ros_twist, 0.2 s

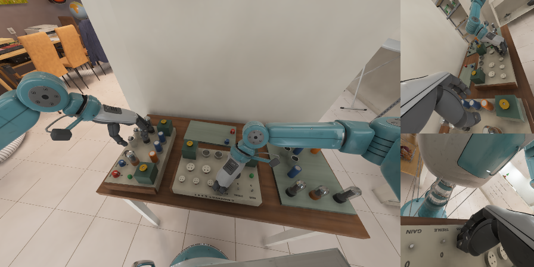R 332 -120 68, 5 -4 -100, -54 84 -6, 14, tips 16 30 125, 22 60 125, 3 58 124. L 459 175 215, 1 1 -100, -43 90 0, 45, tips 15 -17 124, 21 -77 125, 4 -77 125. Base. Head -6 47. Camera 144 -9 551, 68 -7 -73, -11 -99 0

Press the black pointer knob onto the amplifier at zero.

right_twist: {linear: {x: 0.002, y: -0.001, z: 0.011}, angular: {x: 0.01, y: -0.01, z: 0.00}}
right_gripper: {position: 0.000}
right_thumb: {thumb_x: 0.000, thumb_y: 0.000, thumb_z: 0.000}
right_index: {index_x: 0.000, index_y: 0.000, index_z: 0.000}
right_middle: {middle_x: 0.000, middle_y: 0.000, middle_z: 0.000}
left_twist: {linear: {x: 0.000, y: 0.000, z: 0.000}, angular: {x: 0.00, y: 0.00, z: 0.00}}
left_gripper: {position: 0.045}
left_thumb: {thumb_x: 0.000, thumb_y: 0.000, thumb_z: 0.000}
left_index: {index_x: 0.000, index_y: 0.000, index_z: 0.000}
left_middle: {middle_x: 0.000, middle_y: 0.000, middle_z: 0.000}
cmd_vel: {linear: {x: 0.000, y: 0.000}, angular: {z: 0.00}}
head: {pan: 0.00, tilt: 0.00}
